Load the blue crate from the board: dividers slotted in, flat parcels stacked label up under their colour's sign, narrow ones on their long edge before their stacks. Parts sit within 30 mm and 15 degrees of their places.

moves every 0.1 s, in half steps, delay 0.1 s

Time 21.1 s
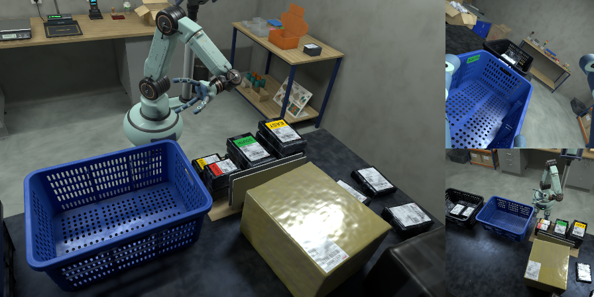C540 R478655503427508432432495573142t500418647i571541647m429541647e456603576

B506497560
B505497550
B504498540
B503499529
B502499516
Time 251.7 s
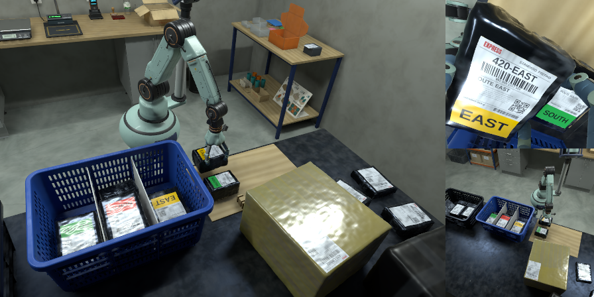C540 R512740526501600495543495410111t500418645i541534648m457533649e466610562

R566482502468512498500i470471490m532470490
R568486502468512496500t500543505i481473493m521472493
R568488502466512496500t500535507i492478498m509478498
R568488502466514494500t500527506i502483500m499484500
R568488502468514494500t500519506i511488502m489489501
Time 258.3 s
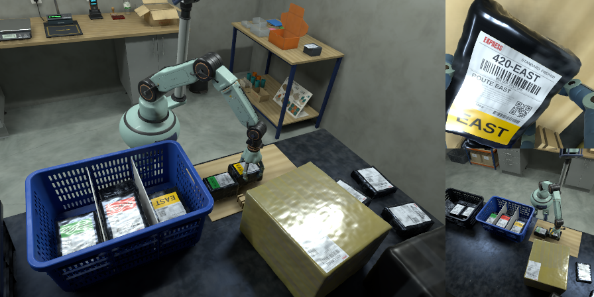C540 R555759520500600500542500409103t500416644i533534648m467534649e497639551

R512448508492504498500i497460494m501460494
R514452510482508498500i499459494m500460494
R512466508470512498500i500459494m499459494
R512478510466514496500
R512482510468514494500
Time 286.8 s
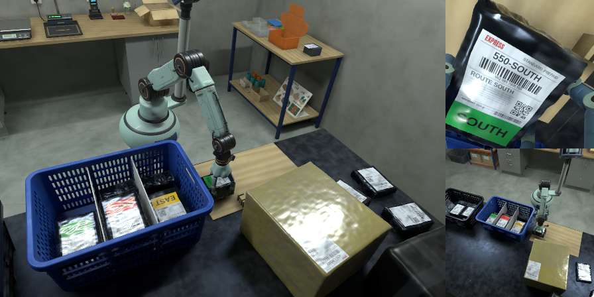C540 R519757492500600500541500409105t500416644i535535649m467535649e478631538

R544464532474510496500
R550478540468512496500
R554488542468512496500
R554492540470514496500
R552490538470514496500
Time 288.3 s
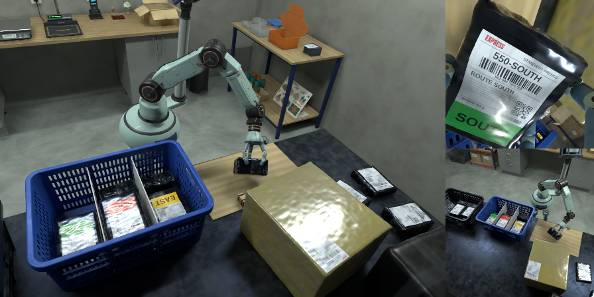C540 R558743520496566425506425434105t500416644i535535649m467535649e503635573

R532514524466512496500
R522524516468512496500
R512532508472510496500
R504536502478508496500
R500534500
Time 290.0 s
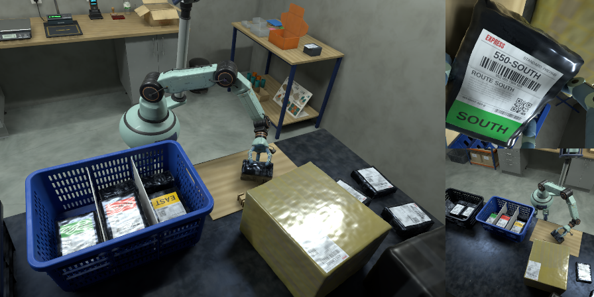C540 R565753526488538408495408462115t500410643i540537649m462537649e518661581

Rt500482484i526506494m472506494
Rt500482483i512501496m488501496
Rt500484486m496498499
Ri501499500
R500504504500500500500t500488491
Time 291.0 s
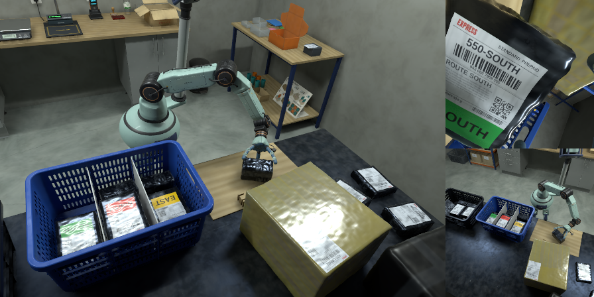C540 R565752527488538408495407463142t500399632i576544643m423544643e518660582

R504504524t500494497
R504504524t500494497
R504502524t500494497
R502496514510500498500t500495497
R498484498528500496500
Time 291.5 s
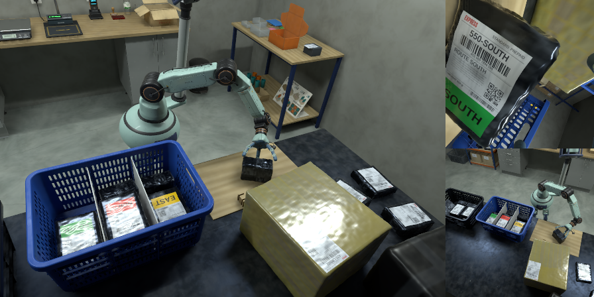C540 R566752533488538408495407462142t500399634i576544643m423544643e518660586

R494472484540502494500t500499500
R492470478546502494500t500507506
R494478482536500496500t500511508
R498488492518500498500t500512509
Rt500511507
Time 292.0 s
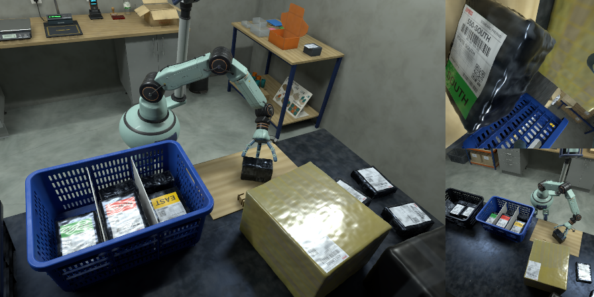C540 R565747530490566425491424435142t500400636i576544643m423544643e510643578

Rt500508505
hold
R498498496510500498500t500511504i495497503m509495504
R496494492526500496500t500510503
R494492488538500494500i495497503
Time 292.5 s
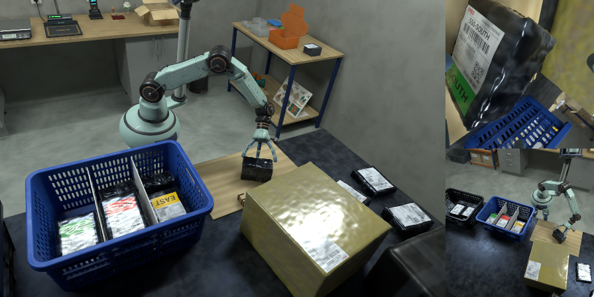C540 R565746530490569429491428431142t500414644i575544644m425544643e508642577

R494494486544500494500i496497501
R496494486544500494500t500497500i496497500
R496496486544500494500t500497500i497498500
R496500488544502494500t500500501m501499500
R496504488544502494500t500506502i495497502m506496502
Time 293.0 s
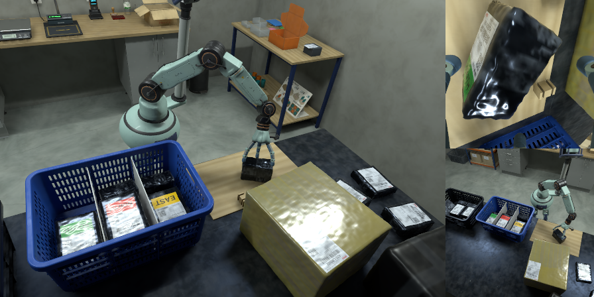C540 R564745527495593464488464408142t500419646i568539646m432539647e499633565

R496514488542500494500t500502500i499500500m500499500
R498526488542500494500t500501500i501500500m499501500
R500538490534500494500t500499499i502501499
R500546496520500496500
R498540500
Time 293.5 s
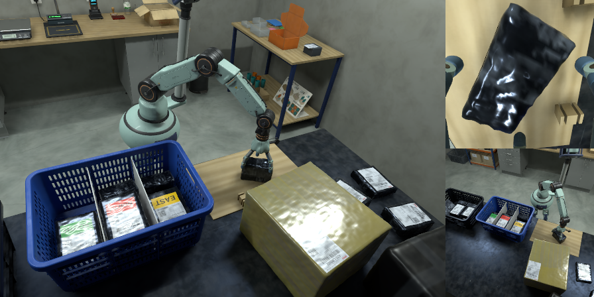C540 R564752525500600498486498401139t500422647i567539647m433539647e499639555

hold
R500504500
hold
hold
Rt500513500i489494500m509494499
hold
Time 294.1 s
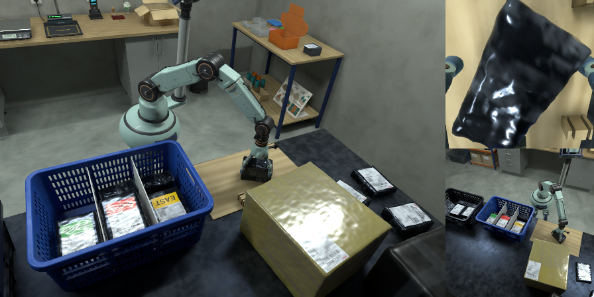C540 R564756525500600500486500401139t500422647i567539646m433539647e500641554

Rt500511500i490494500m509495500
Rt500506500i490494500m510495500
Ri489494500m511494500
Rt500504500i490494500m510494500
Rt500495500i502501500m510493500
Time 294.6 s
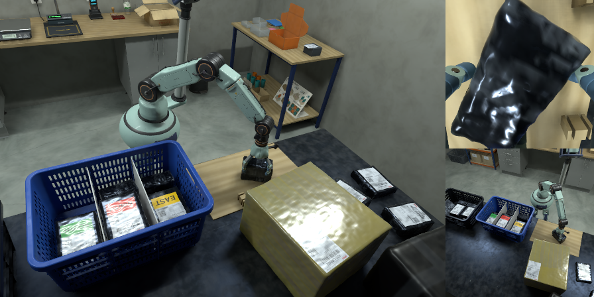C540 R564756525500600500486500401107t500437647i551530647m447531647e500641554

Rt500493500m510493500
Rm510493500
Rt500510500i491495500m506495500
Rt500528499i471483496m522486495
Rt500543495i455474487m536478486
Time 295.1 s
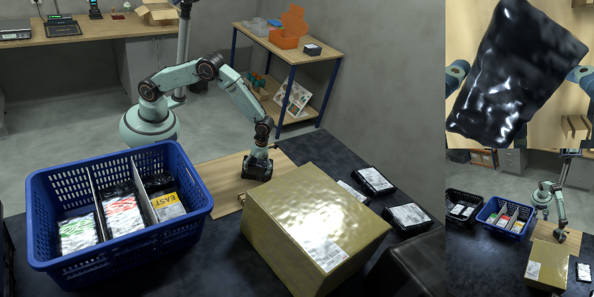C540 R564756525500600500486500401102t500431647i551530647m459525647e500641554

R500500500t500544493i458473484m541472480
Rt500544493i473473488m531470483
Rt500542494i479475489m522474487
Ri482475490m517474489
Rm517473489
hold
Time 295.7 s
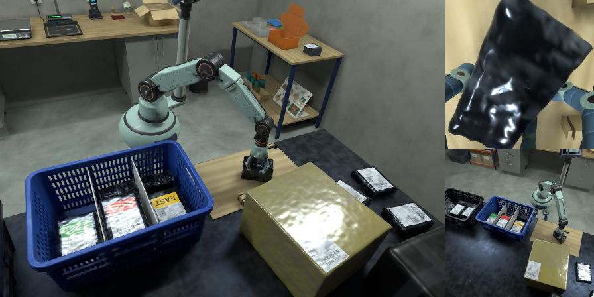C540 R564756525500600500486500401071t500438646i521527644m480527643e500641554

R500496500i483473489m517472488
R500484500
R500464500
R498432500
R494402498i484472489m516471488
R492390496
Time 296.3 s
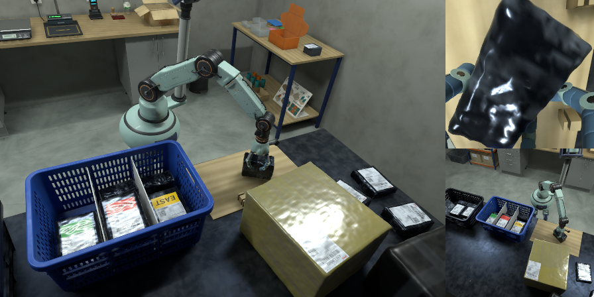C540 R564748525500600500486500401071t500437646i521527644m480527643e497637555

R490392496
R484396494498498500500
R472398490496496500500
R452406484494494500500i485471489m515470488
R436420478492492500500
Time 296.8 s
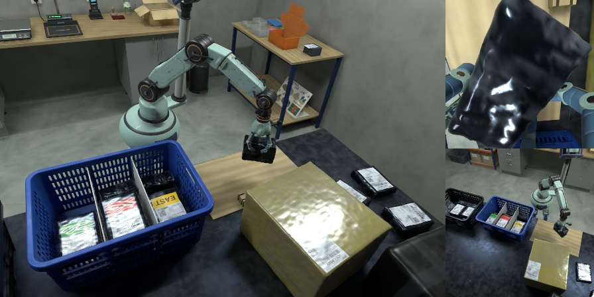C540 R560719523501600498488498401071t500437646i521527644m480527643e486623560

R422436472488490500500
R414448470486488500500
R406460468484486500500
R404470468484486500500
R402472466484486500500
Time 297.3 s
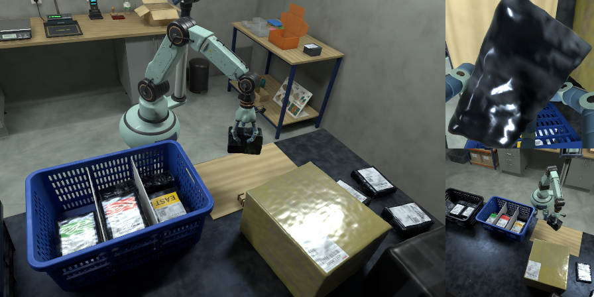C540 R539702515503599486498486401071t500437646i522526644m480527643e467609566

R402472466484486500500i486471490m514469489
R402474468484486500500
R402474468484486500500
R402472468484486500500
R402474466484486502500
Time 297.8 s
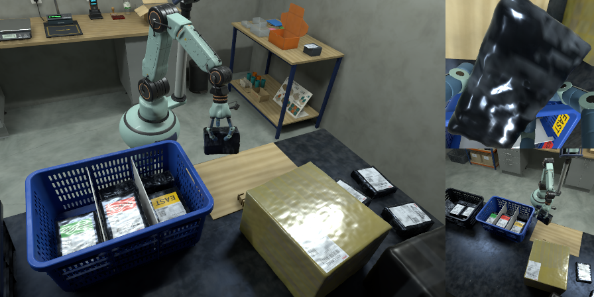C540 R512695505507596472511471405071t500437646i521526644m480526643e447600575

R402476466486488502500
R404480466490488502500
R402484464494490502500
R402486464496490502500t500542494i487471490m513469489
R402488462498492502500
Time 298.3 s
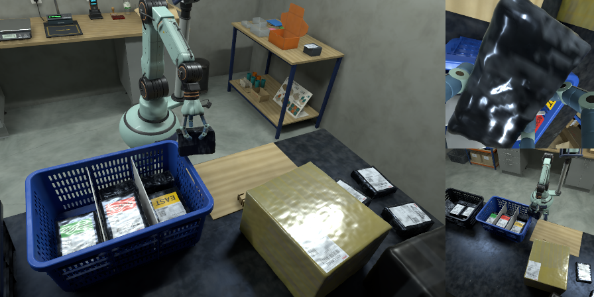C540 R485689494511592462523461411071t500436646i522526644m480526644e436597586

R400492462500494504500
R402494462504494504500
R402498460506494504500i481477488m520476487
R402500458510496506500
R400502458512496506500
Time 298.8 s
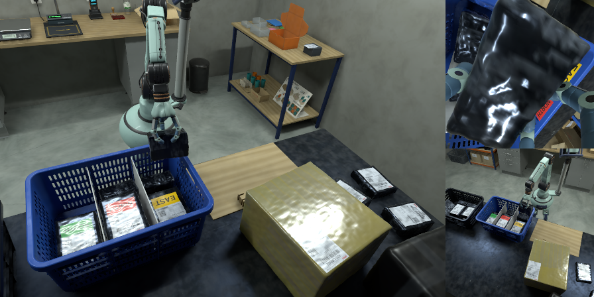C540 R458688483513593464530462413070t500436646i521525644m480525644e438597586

R402504458512496506500m518474487
R402504458512496506500i483475489m516473488
R402504460512498506500
R402504460512498506500
R402504458512496506500
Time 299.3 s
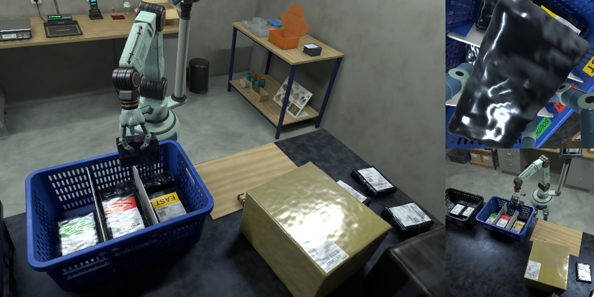C540 R428689470509597476536475410069t500437646i520526644m482526643e435601565

R404504458512496506500
R402504458512496506500
R402504460510498504500i484474489m515472488
R400504460510498504500
R402504460512496506500
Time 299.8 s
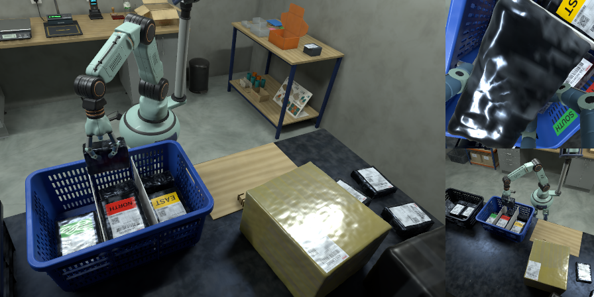C540 R404691460506599486540485409069t500437646i520526644m482526643e427607550

R404504458512496506500
R410504460510498506500
R418504466508498506500
R428502470508496504500
R444500476506498502500
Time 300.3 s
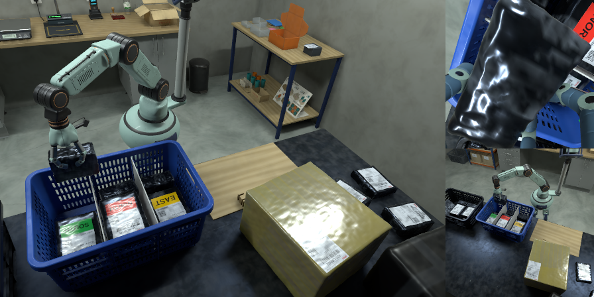C540 R379692449502600497543496410069t500437646i520526644m482526643e412621532

R462500484504500502500i485473489m515471488
R482500492
hold
hold
hold
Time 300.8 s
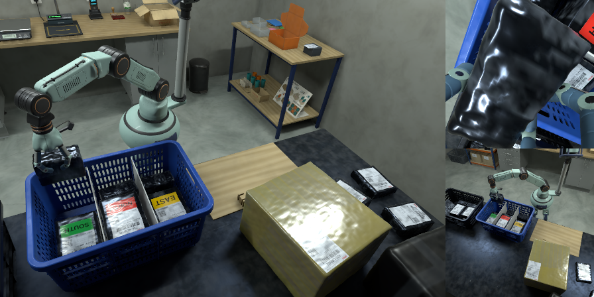C540 R370693446501600500544500410069t500436646i520526644m482526643e406630525

R500540500
R500582500
R502598498m514470488
R502596498500498500500
R502598500
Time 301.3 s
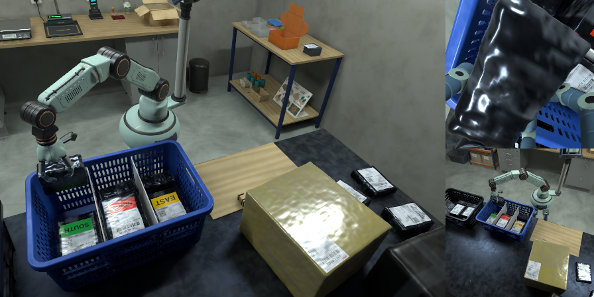C540 R370710445500600500544500410069t500436646i520526644m482526643e406632523

R502596500
R502594500
R502596500
R500596500i486473489
R500592498
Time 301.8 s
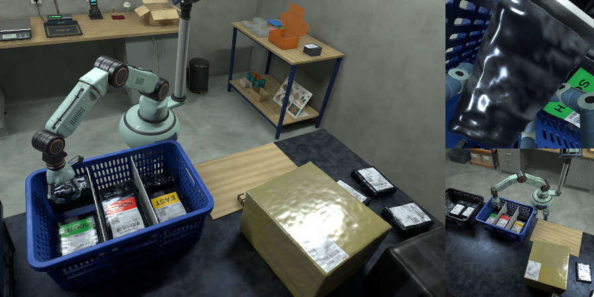C540 R370737445500600500545500411069t500436646i520526644m482526643e404641517

R502572498
R502552500
R500536502
R500530502
R500516500i487473490m513470488
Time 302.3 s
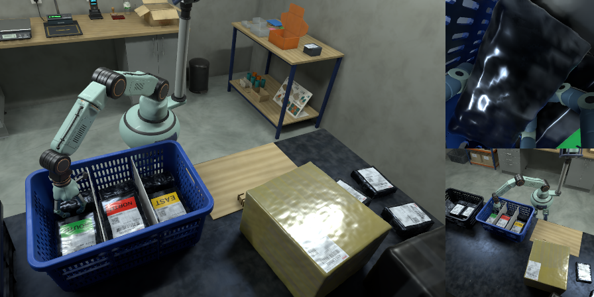C540 R370753445500600500545500411069t500436646i520526644m482526643e403647513

hold
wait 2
R500498500
R500500500t500532498i487481492m512477491
Rt500511500i496494498m504493498
Rt500499500i501500500m499500500
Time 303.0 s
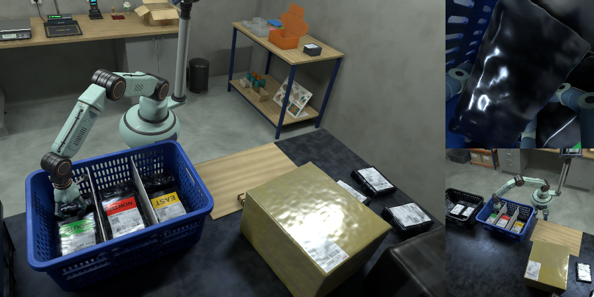C540 R370756445500600500545500410069t500436646i520526644m482526643e402648513

Rt500497500i503501500m497501500
Rt500496500i505502500m496502500
Rt500488500i529513502m470513502
Rt500483500i539511502m459512502
Rt500487500i531507502m464510501
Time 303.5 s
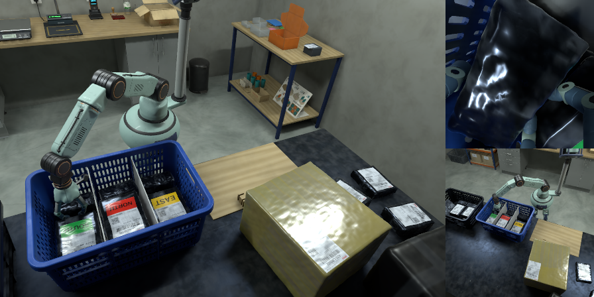C540 R370756445500600500545500410084t500429645i527530645m474529644e402648513

Rt500499500i518502499m474508497
Rt500500499i510500498m482505496
R500496500t500501499i507499499m488502497
R500470500t500503500m499498500
R500440500t500506500i499499500m508496502
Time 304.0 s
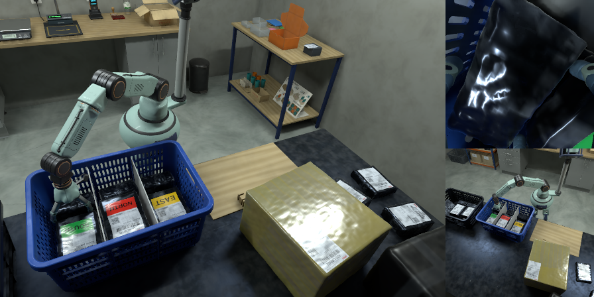C540 R370755445500600500545500410136t500422646i562535646m432538644e403648513

R500412502t500508501i496499501m510496503
R500394502t500507501
R500386500t500505500m504499501
R500382498
R500382500
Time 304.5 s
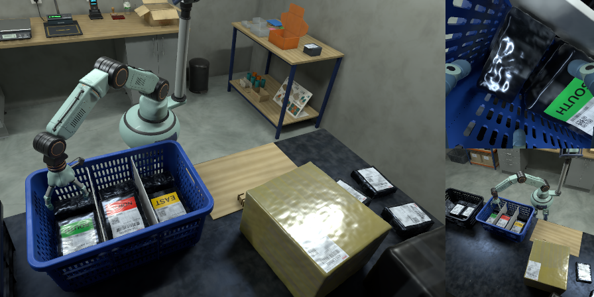C540 R370731445500600500545500411122t500431647i560534647m440534647e405637519

R500382504500500500500
R508386516492500496500
R516394532484500492500
R528408554474500486500
R534426568466500482500
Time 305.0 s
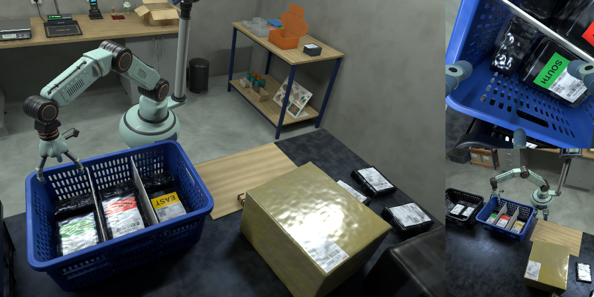C540 R372699448503600493545493411120t500432646i559534647m441534647e408623530

R538438574462500480500
R538442574462500480500
R538442574464500480500
R536446568466500482500
R522468540478500490500
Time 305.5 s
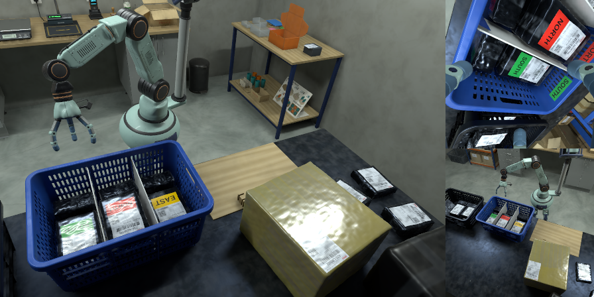C540 R383679469521587457539452422120t500432646i559534647m441534647e423601565

R506490512
R500502498502498498500
hold
hold
hold
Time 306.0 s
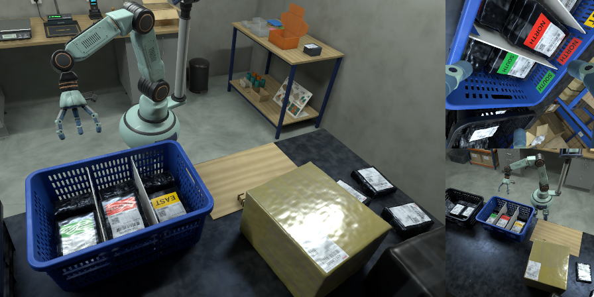C540 R384676471524584451538446425120t500432646i559534647m441534647e424600567

hold
hold
hold
hold
hold
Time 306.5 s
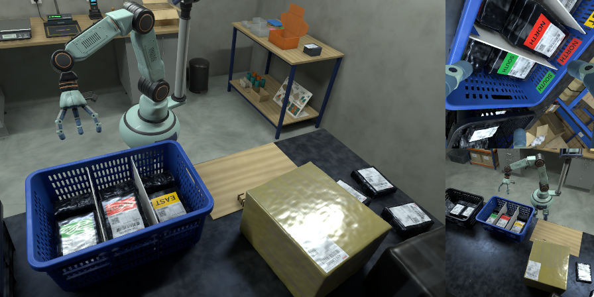C540 R384676472524584452538446425120t500432646i559534647m441534647e424600567

hold
hold
hold
hold
hold
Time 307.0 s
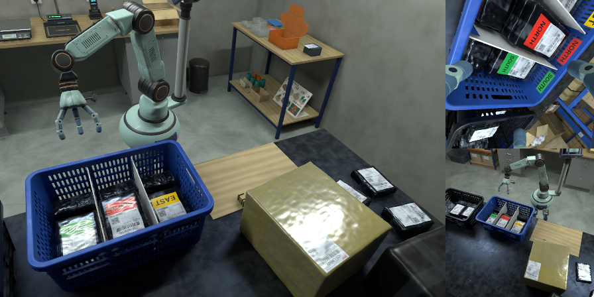C540 R384676472524584452538446425120t500432646i559534647m441534647e424600567

done
